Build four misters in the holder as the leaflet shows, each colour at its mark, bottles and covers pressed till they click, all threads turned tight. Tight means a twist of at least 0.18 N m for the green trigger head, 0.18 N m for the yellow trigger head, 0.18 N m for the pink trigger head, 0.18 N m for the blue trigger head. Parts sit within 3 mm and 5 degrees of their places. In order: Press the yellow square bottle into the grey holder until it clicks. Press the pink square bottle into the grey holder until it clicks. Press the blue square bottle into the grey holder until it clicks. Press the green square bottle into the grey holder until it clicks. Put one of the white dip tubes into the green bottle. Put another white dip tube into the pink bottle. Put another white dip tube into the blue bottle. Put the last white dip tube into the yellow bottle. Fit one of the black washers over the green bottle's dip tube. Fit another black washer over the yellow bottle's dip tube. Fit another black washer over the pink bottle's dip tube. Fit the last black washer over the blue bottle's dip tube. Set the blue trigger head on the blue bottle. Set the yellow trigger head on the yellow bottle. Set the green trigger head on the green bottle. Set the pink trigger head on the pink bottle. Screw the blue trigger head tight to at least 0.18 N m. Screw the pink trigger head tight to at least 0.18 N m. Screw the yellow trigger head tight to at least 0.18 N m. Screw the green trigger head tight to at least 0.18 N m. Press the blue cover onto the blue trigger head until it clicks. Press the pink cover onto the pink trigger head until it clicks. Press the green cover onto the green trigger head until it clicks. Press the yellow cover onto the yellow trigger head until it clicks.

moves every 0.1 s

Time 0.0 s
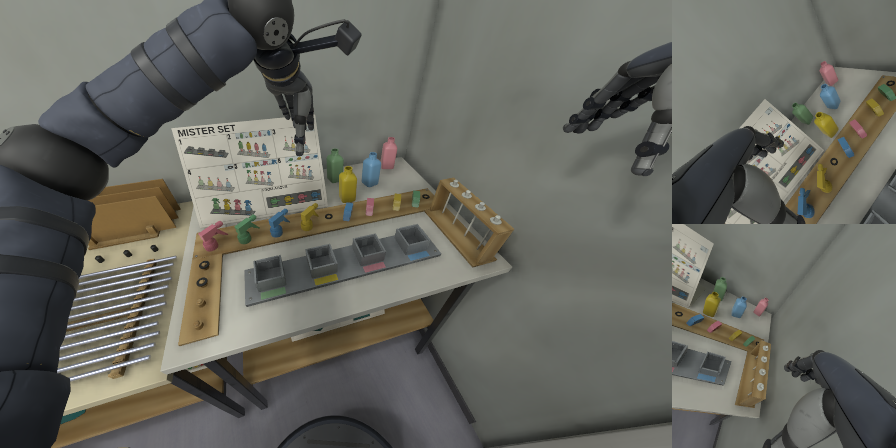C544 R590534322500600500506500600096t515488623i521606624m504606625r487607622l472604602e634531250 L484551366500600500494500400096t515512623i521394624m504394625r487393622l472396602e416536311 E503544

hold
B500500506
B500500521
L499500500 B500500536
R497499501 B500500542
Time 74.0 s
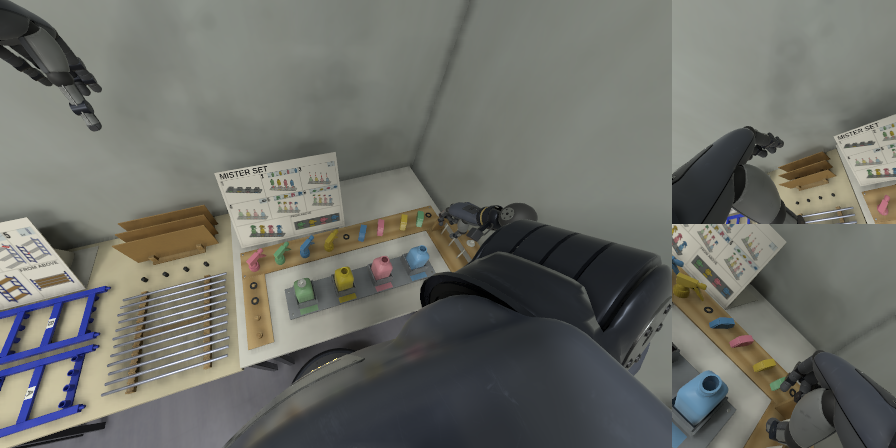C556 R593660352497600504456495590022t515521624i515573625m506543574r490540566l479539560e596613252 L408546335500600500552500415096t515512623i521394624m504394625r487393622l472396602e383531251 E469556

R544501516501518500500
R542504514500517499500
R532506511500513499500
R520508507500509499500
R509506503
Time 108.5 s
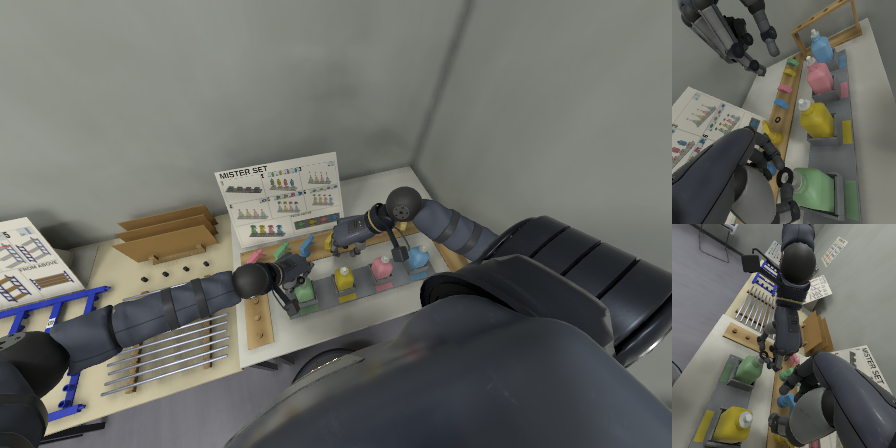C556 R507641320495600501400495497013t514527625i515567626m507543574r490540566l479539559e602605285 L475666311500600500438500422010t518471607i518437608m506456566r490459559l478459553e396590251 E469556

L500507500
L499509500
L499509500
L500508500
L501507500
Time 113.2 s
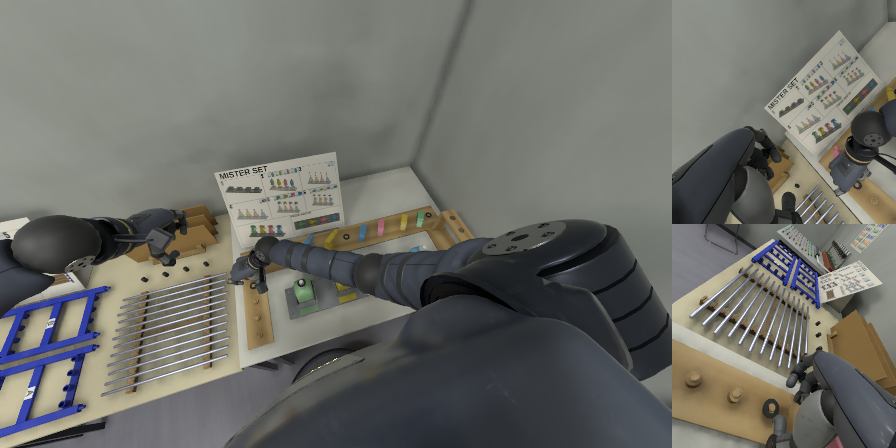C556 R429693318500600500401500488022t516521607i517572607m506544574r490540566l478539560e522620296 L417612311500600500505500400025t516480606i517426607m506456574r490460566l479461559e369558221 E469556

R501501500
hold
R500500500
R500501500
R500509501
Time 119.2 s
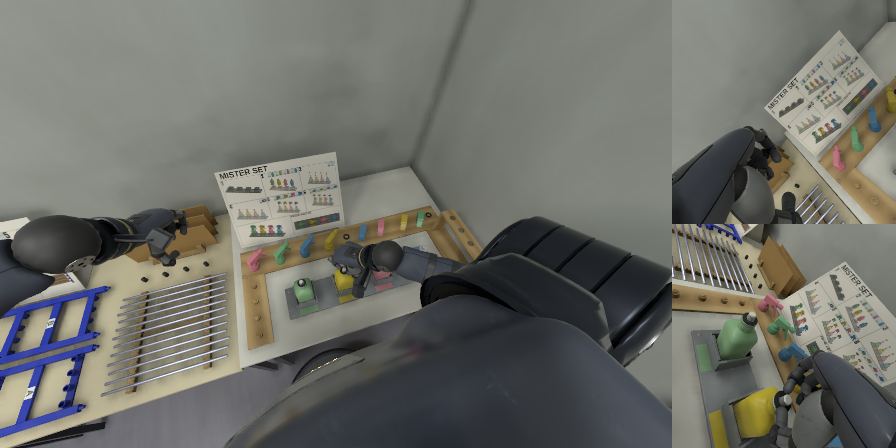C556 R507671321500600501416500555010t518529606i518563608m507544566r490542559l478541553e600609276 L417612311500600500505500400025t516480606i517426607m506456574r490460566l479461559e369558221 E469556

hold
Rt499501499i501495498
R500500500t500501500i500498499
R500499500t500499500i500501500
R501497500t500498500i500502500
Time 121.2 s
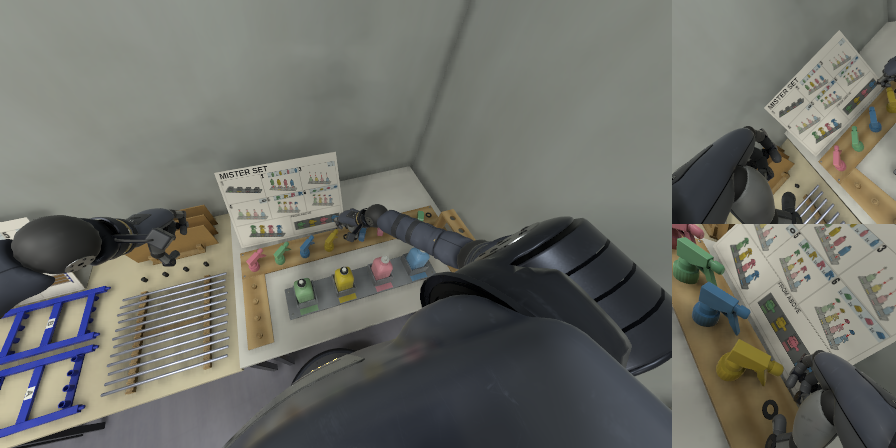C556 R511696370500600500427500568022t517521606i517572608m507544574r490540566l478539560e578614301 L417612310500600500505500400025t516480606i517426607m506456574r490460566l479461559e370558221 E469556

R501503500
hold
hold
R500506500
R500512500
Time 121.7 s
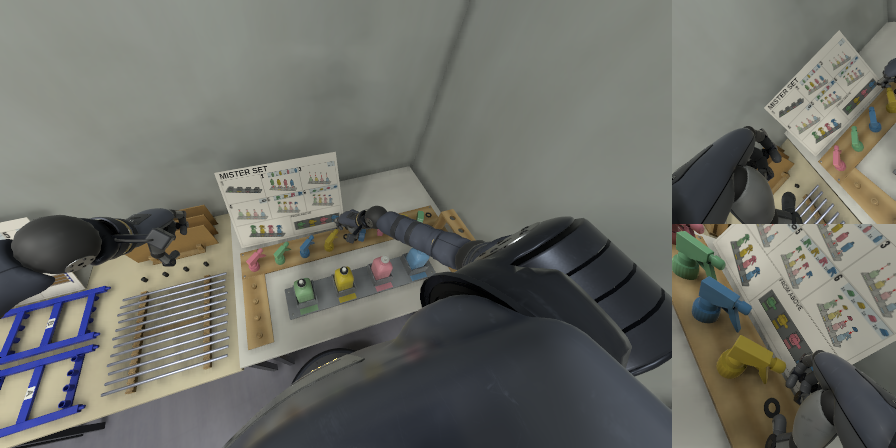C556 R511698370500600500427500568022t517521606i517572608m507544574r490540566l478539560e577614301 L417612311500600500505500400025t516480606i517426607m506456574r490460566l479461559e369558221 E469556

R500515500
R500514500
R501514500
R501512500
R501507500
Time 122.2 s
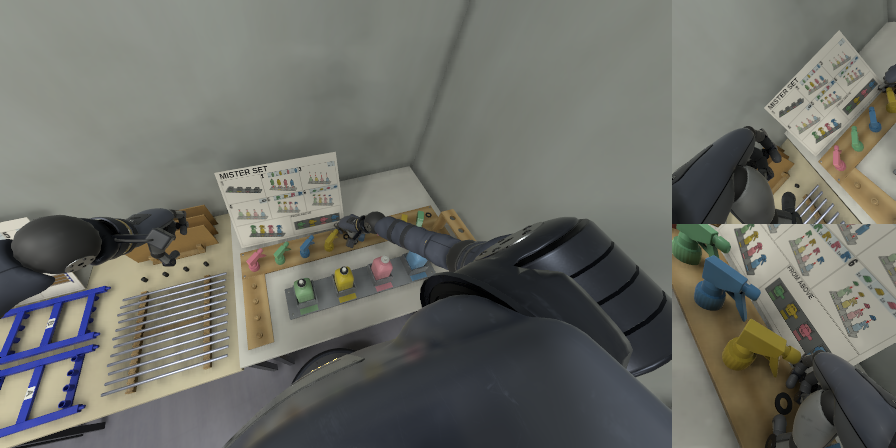C556 R511705370500600501427499568021t517521606i517571607m507544574r490540566l478539560e573616302 L417612311500600500505500400025t516480606i517426607m506456574r490460566l479461559e369558221 E469556

hold
Ri500502500
R501502500499500500500i499502500
Ri499502501
Ri499502501
Rt500504500i500497501
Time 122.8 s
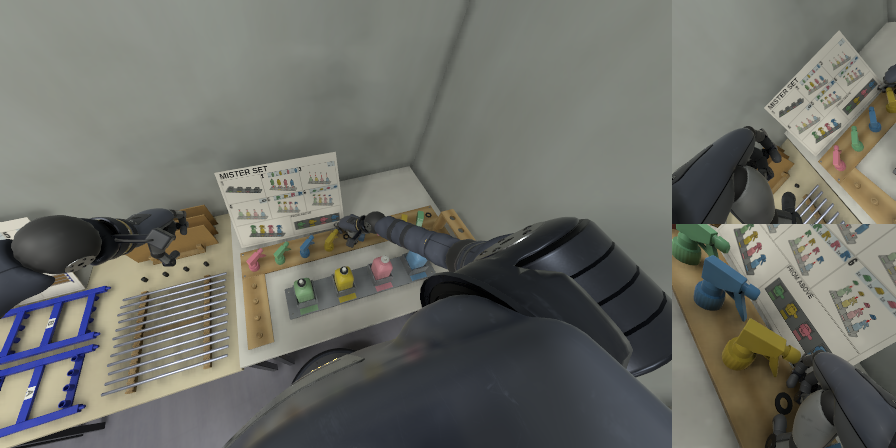C556 R511705370500600500427500568022t517521606i517572607m507544574r490540566l478539560e573615303 L417612311500600500505500400025t516480606i517426607m506456574r490460566l479461559e369558221 E469556

Rt500505500i500496501
hold
Ri500496500
Ri500496501
Rt500502501i500496501
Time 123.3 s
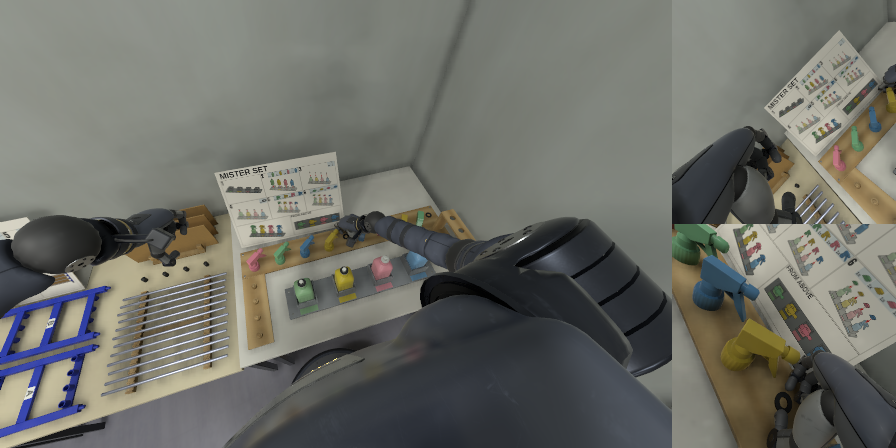C556 R511705371499600500427499568014t517526606i517566607m507544574r490540566l478539560e573615303 L417612311500600500505500400025t516480606i517426607m506456574r490460566l479461559e370558221 E469556

Rt500503501i500496501
Rt501503500i501495500
R501503499t501504500i501495500
Rt500501499i500499499
R501503498t500503498i500497498m500500497r500501498l501501498
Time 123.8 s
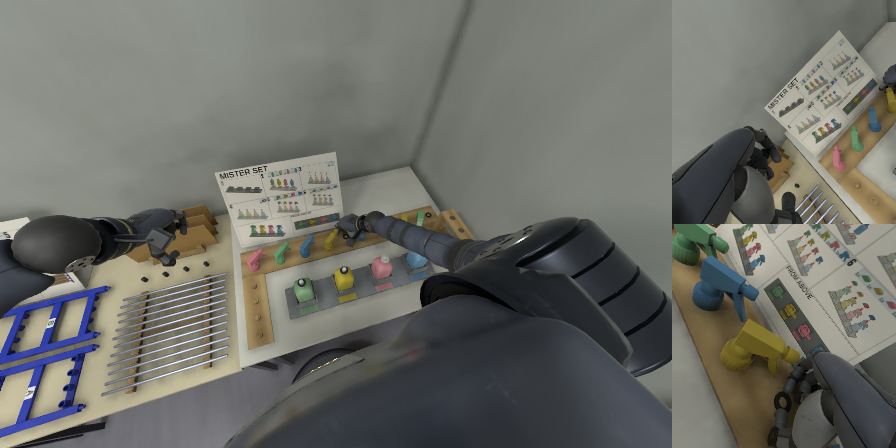C556 R511704371499600500427499568011t517528607i518563607m507544574r490540566l478539560e573615303 L417612311500600500505500400025t516480606i517426607m506456574r490460566l479461559e369558221 E469556

Rr500500497
R501502499t501504499i501495499m500500497l501500497
Rm500500497r500500497l500500498
hold
Rm500500497r500500497l500500498
hold
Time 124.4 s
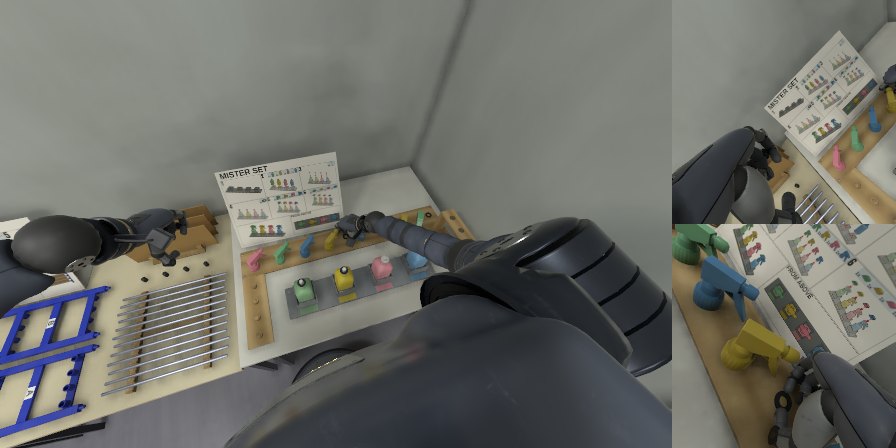C556 R511704371500600500427499568011t517528607i518564608m507544569r490540561l479540556e573615303 L417612311500600500505500400025t516480606i517426607m506456574r490460566l479461559e369558221 E469556

R500499500m500500497r500500497l501501498
R500491499t500504498m500500497l501501498
R502480497500501500500
R508469489500503500500t500505498i501494498m500500497r499501498l500500498
R515463479500506500500
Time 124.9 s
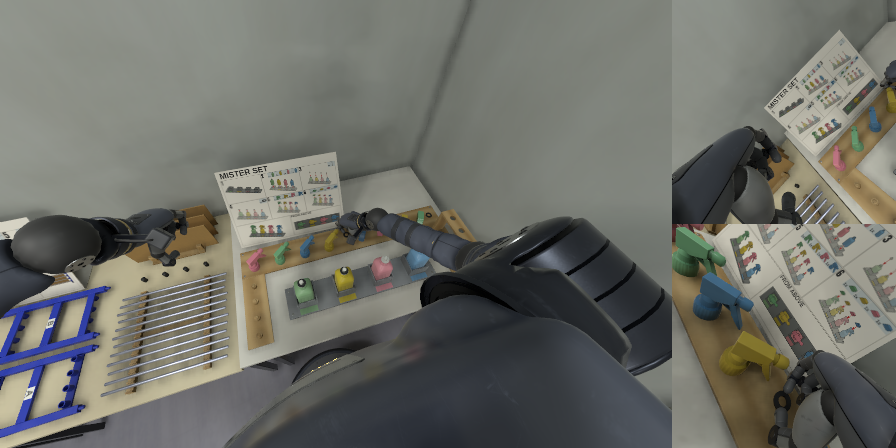C556 R512697368500600500428500570010t517529607i518563608m507544564r490540558l479541553e579614299 L417612310500600500505500400025t516480606i517426607m506456574r490460566l479461559e370558221 E469556

R520462473500509500500
R522463470500510500500m500501499r500501499l500501499
R522464469500510500500
R522464468500510500500
R523465468499510500500r500502499
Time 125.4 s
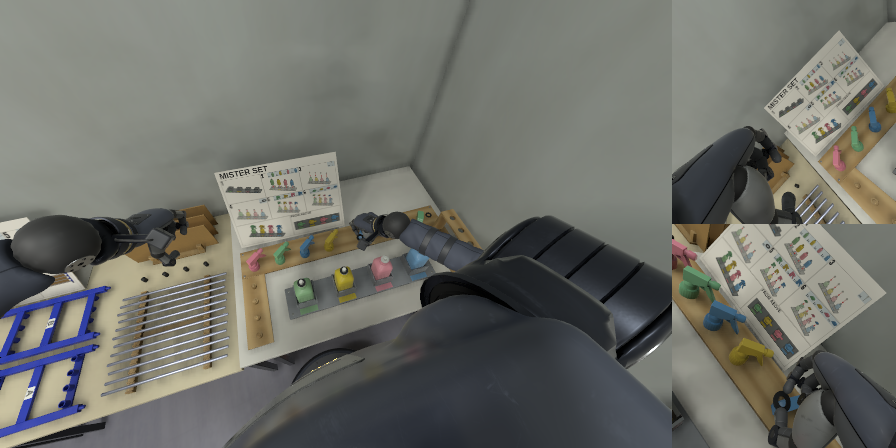C556 R524676352499600501442499581010t517529607i518563608m507545562r490542556l478542551e597610281 L417612311500600500505500400025t516480606i517426607m506456574r490460566l479461559e369558221 E469556

R523465468499510500500
R523465467499510500500
R524469467500510499500
R523485467500510499500
R521502470499509500500
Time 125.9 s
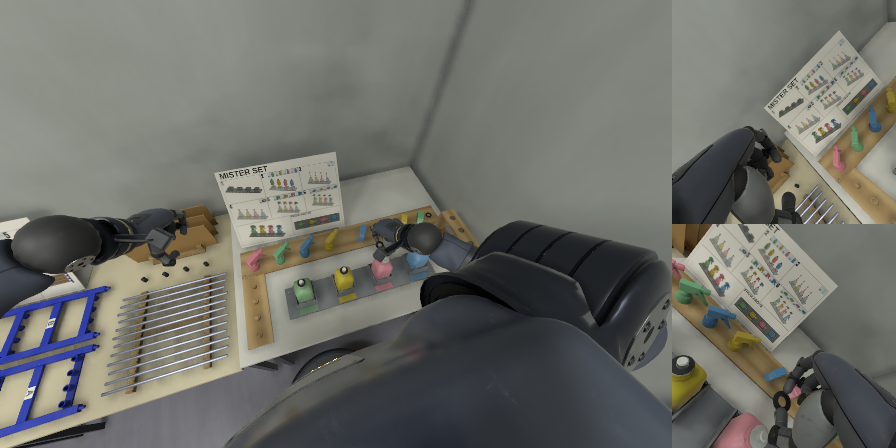C556 R536660335500600501458499591010t517529607i518563608m507545562r490543556l478542551e608602261 L417612311500600500505500400025t516480606i517426607m506456574r490460566l479461559e369558221 E469556

R513515481499506500500
R505519493
R500513499
hold
R500501500
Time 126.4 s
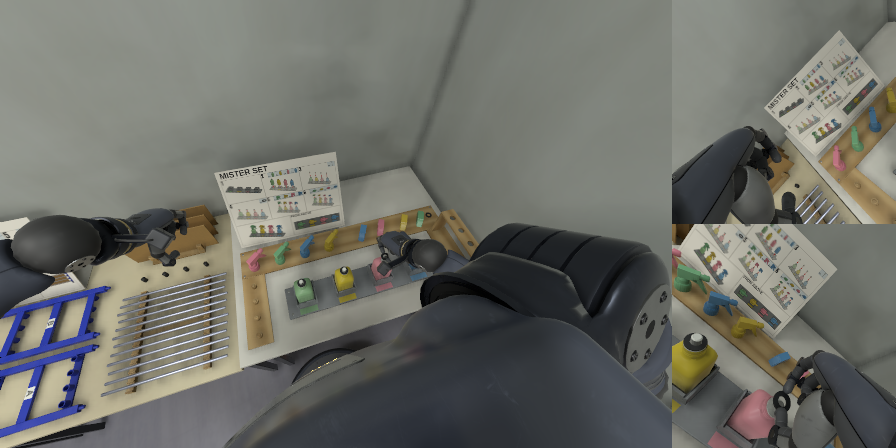C556 R540666330500600500463500593010t517529607i518563608m507545562r490543556l478542551e607603253 L417612310500600500505500400025t516480606i517426607m506456574r490460566l479461559e369558221 E469556

hold
hold
hold
R501502500
R503505500
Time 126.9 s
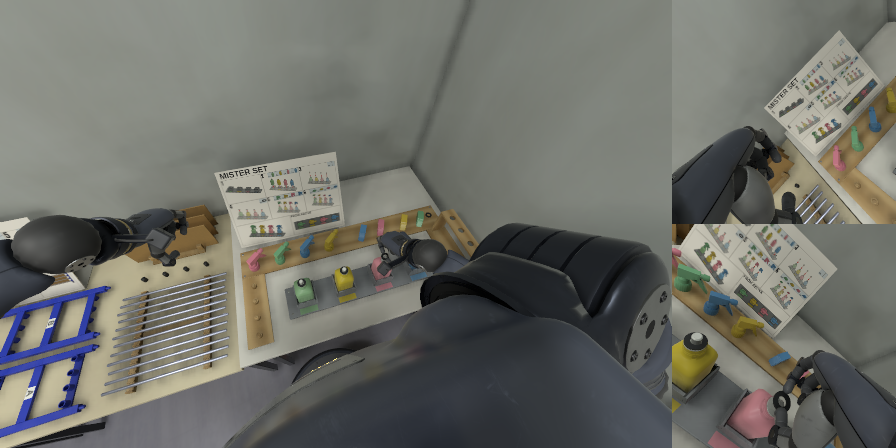C556 R540667330500600500463500593010t517529607i518563608m507545562r490543556l478542551e607603253 L417612311500600500505500400025t516480606i517426607m506456574r490460566l479461559e369558221 E469556

R502508499
R501509499
R500509500
R500507500
R500504500
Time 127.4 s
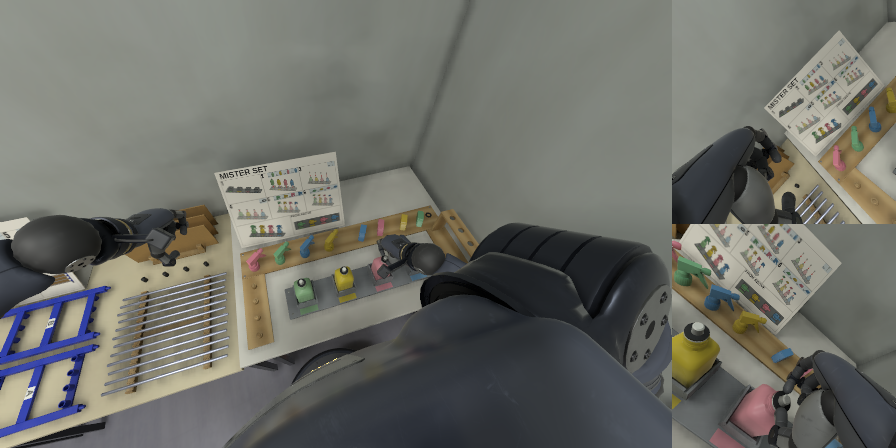C556 R540671330500600500463500593011t517529607i518563608m507545562r490543556l478542551e606604252 L417612311500600500505500400025t516480606i517426607m506456574r490460566l479461559e369558221 E469556

hold
hold
Rt500502499i500497499
R500500500t500499500i500499500
R500499500t500498500i500502500
R501496500t500497500i500503500
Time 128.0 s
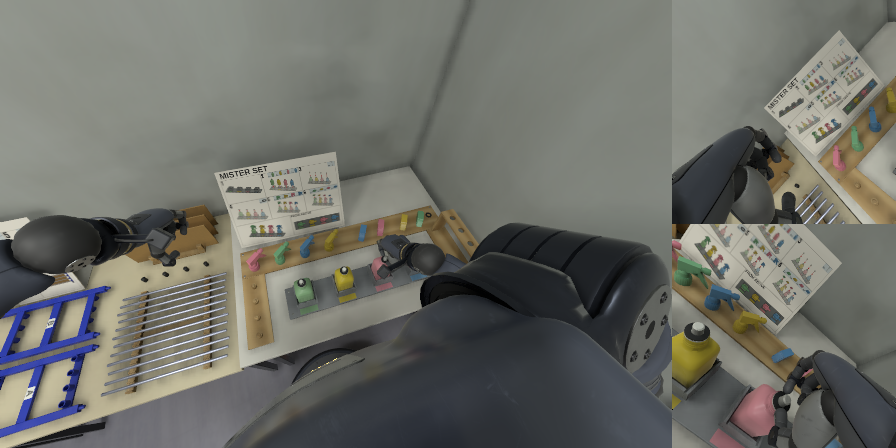C556 R540671330500600500463500593011t517528607i518563608m507545562r490543556l478542551e606604252 L417612311500600500505500400025t516480606i517426607m506456574r490460566l479461559e369558221 E469556

R502487501500501500500t499495500i499507500m500500502r500499501l500499501
R503479503500504500500t499494500i499508500m500499506r500499502l500498504
R508480510500510500500t500496499m500498507r500498506l500499503
R513484515500515500500t500498499m500499507r500499504l501499506
R515488518500518500500m500500506r500499507
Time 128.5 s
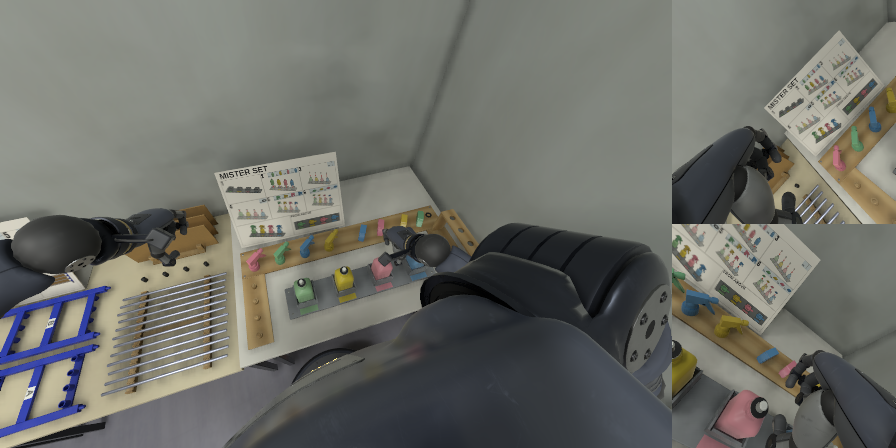C556 R544662334500600500476500597022t517521607i517572608m507543570r490541561l478540555e605604251 L417612311500600500505500400025t516480606i517426607m506456574r490460566l479461559e369558221 E469556

R516491519500519500500l501499504
R517493518500519499500r500499503l500500502
R517493518500519499500r500500501l500500501
R516492519500519500500r500500501
R516492519500519500500
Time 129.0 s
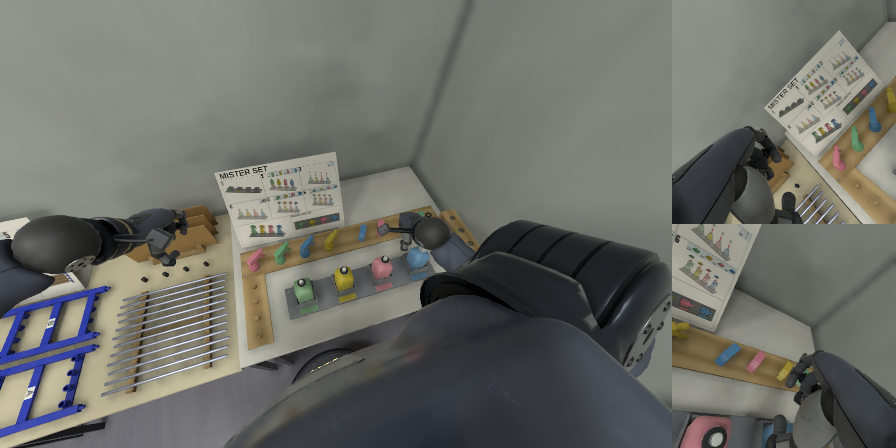C556 R553658344499600500512500599022t517521606i517572608m507543574r490540565l479539560e596613252 L417612311500600500505500400025t516480606i517426607m506456574r490460566l479461559e369558221 E469556

R517492519500519499500
R516493518500519499500
R516493518500519499500
R516493518500519500500
R517492519500519500500e487508522
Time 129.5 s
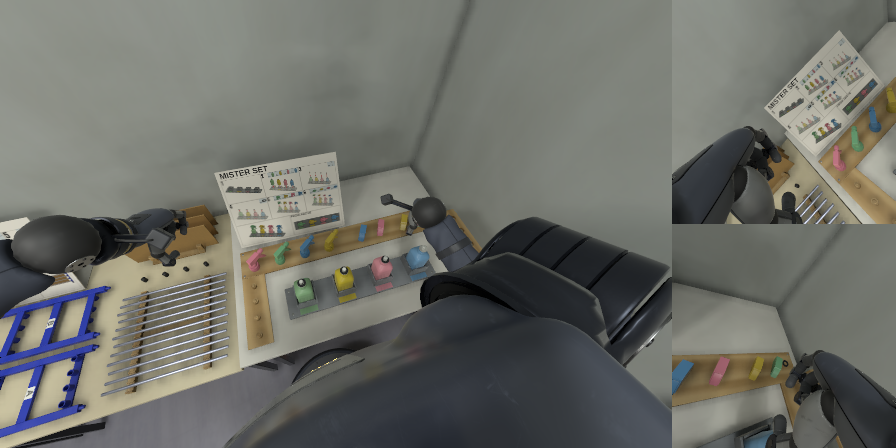C556 R562654354500600500546500589022t517521606i517572608m507543574r490540566l479539560e586620260 L417612311500600500505500400025t516480606i517426607m506456574r490460566l479461559e369558221 E469556

R517492519500518500500
R517492519500518499500
R516492519500519499500
R516492519500519500500
R516492518500519500500
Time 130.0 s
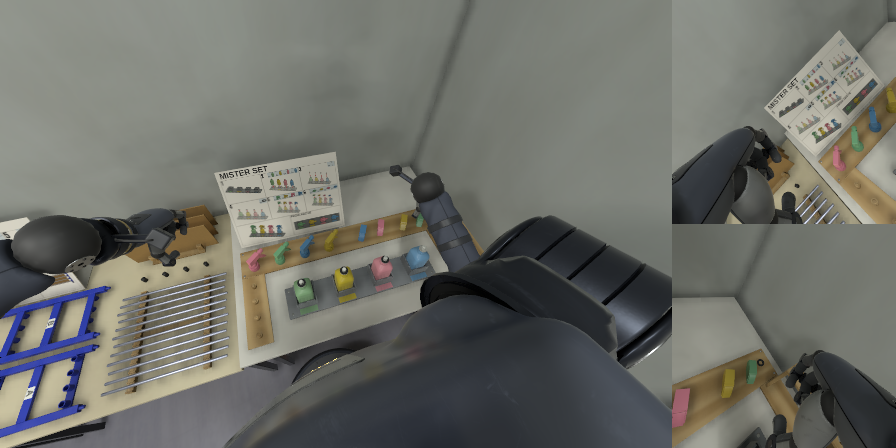C556 R571650364500600500574500567022t517521606i517572608m507543574r490540566l479539560e579623274 L417612311500600500505500400025t516480606i517426607m506456574r490460566l479461559e369558221 E469556

R516492518500519499500
R516492519500519499500
R517492519500519500500
R517492518500518500500e492494530
R516493518500518500500e493492530
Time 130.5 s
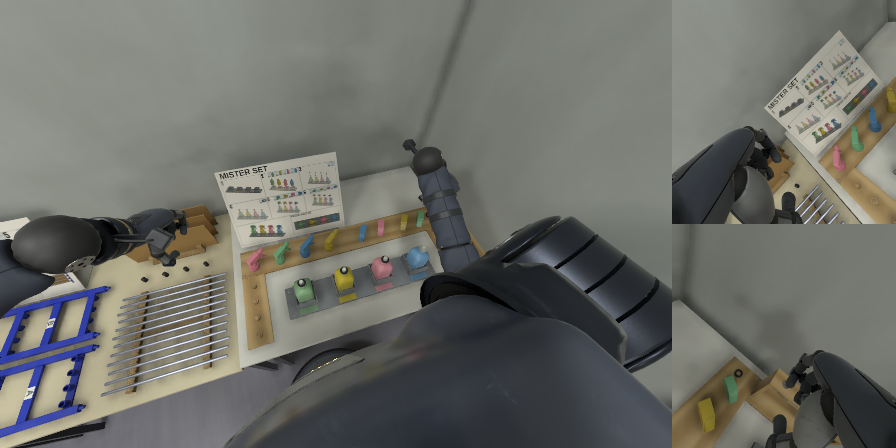C556 R580645374500600500593500536022t517521606i517572608m507543574r490540566l479539560e572622289 L417612311500600500505500400025t516480606i517426607m506456574r490460566l479461559e369558221 E469556

R516492519500519499500e491490530
R516492519500519499500e491488531
R516492518500519500500
R517492518500519500500
R517492518500519500500
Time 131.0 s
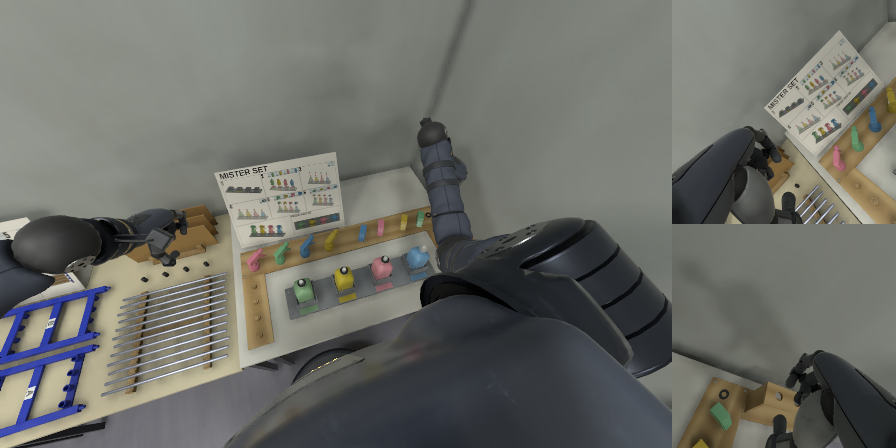C556 R589642384500600500600500501022t517521606i517572608m507543574r490540566l479539560e567615306 L417612311500600500505500400025t516480606i517426607m506456574r490460566l479461559e370558221 E469556

R517492519500519500500
R516492518500518499500
R516493518500518499500
R515493517501517500500
R512494514501514500500
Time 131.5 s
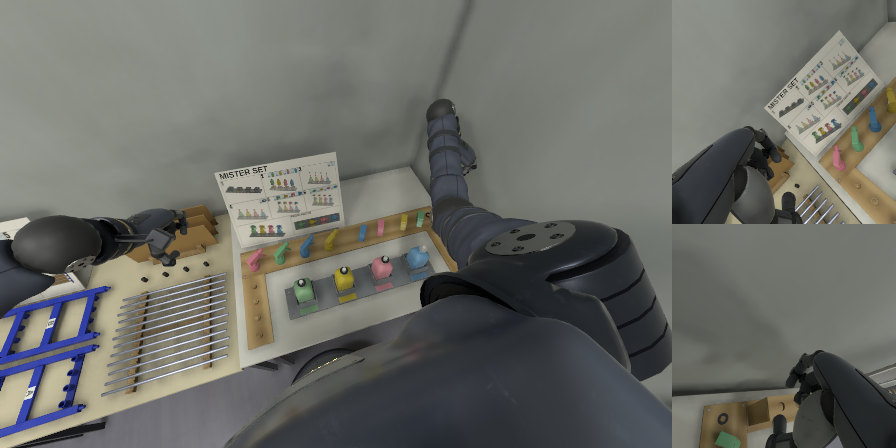C556 R598638394500600500594500467022t517521606i517572608m507543574r490540566l479539560e564602323 L417612310500600500505500400025t516480606i517426607m506456574r490460566l479461559e369558221 E469556

R508496509500509500500
R504497504500504500500
hold
hold
hold
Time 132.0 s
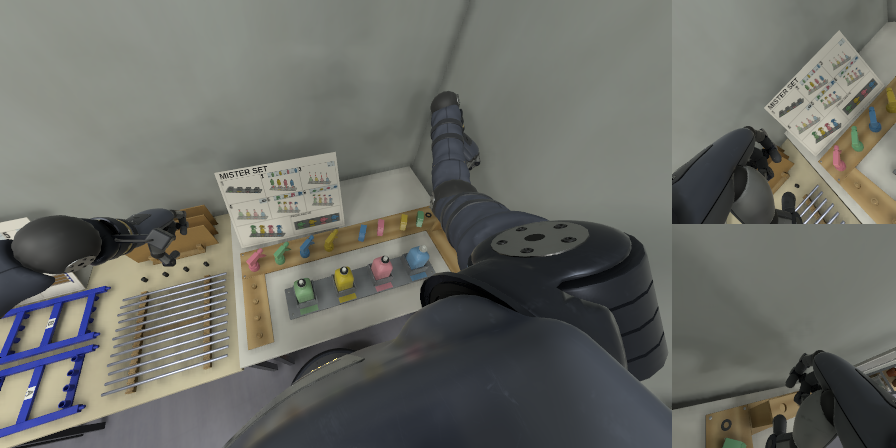C556 R600636397500600500591500459022t517521606i517572608m507543574r490540566l479539560e563596328 L417612311500600500505500400025t516480606i517426607m506456574r490460566l479461559e369558221 E469556

hold
Re490501502
Re479501504
Re475500505
Re475497506
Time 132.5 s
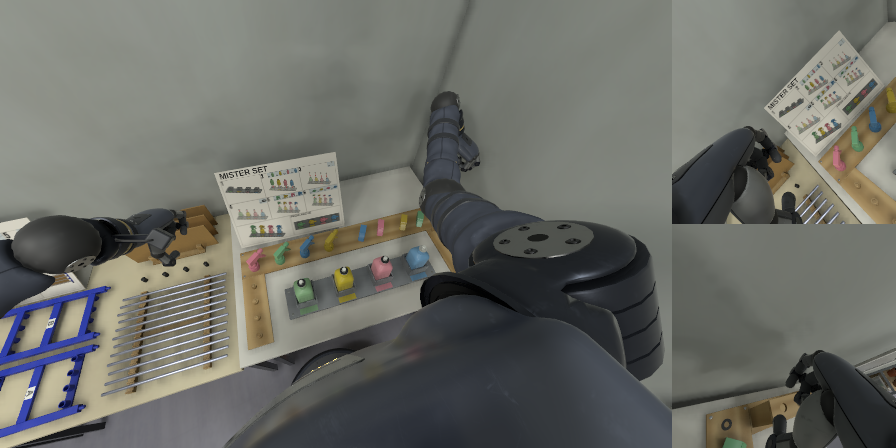C556 R600636397499600500591501459022t517521606i517572608m507543574r490540566l479539560e556597329 L417612311500600500505500400025t516480606i517426607m506456574r490460566l479461559e369558221 E469556

R500500500500501499500e475494507
R500500500e475492507
Re476491507
Re477487508
Re478485508
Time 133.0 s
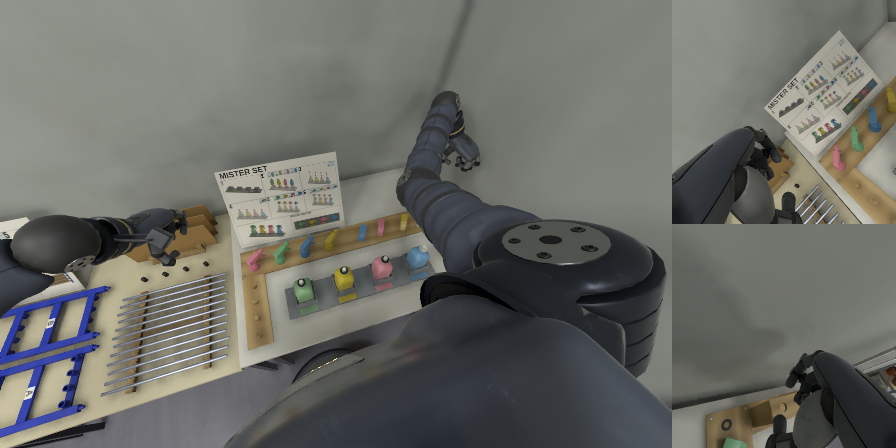C556 R600636397500600500591500458022t517521606i517572608m507543574r490540566l479539560e543592333 L417612311500600500505500400025t516480606i517426607m506456574r490460566l479461559e369558221 E469556

Re480483508
Re482481508
Re485480508
Re488479508
Re489477508
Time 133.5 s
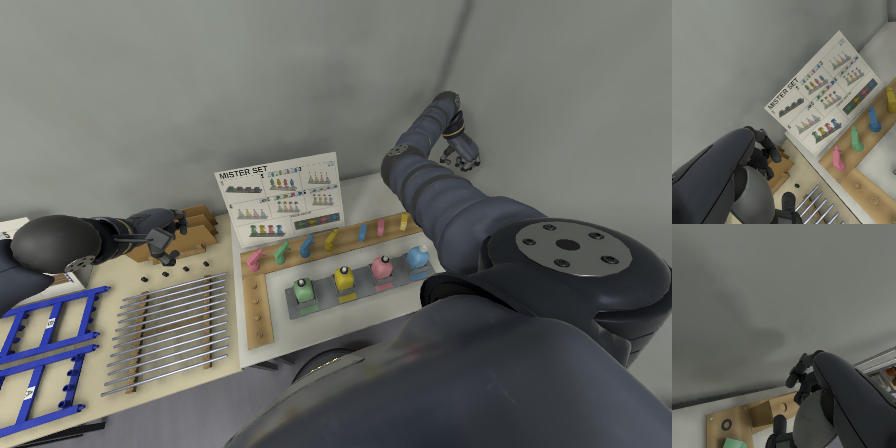C556 R600636397500600500591500458022t517521606i517572608m507543574r490540566l479539560e535581338 L417612311500600500505500400025t516480606i517426607m506456574r490460566l479461559e369558221 E469556

Re492476508
Re495475508
Re497475507
Re500476507
Re501480505
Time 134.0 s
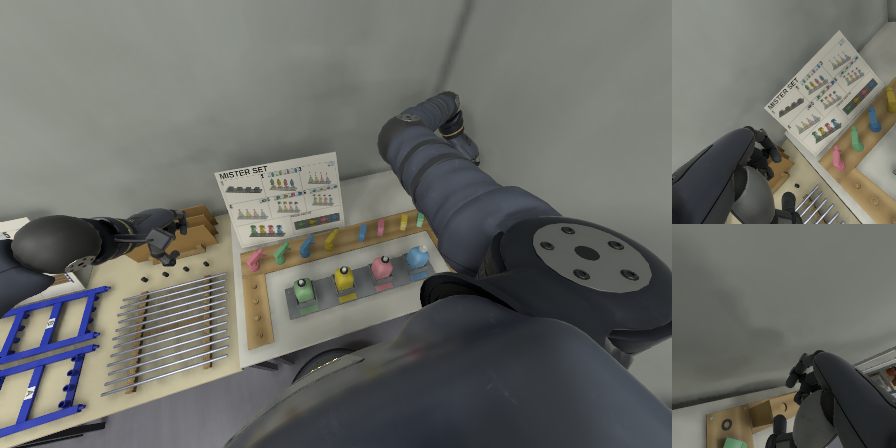C556 R600636397500600500591500458022t517521606i517572608m507543574r490540566l479539560e532568343 L417612311500600500505500400025t516480606i517426607m506456574r490460566l479461559e370558221 E469556

hold
hold
hold
hold
R500502500 L500502500
R500505500e499504500 L500505500e500505500
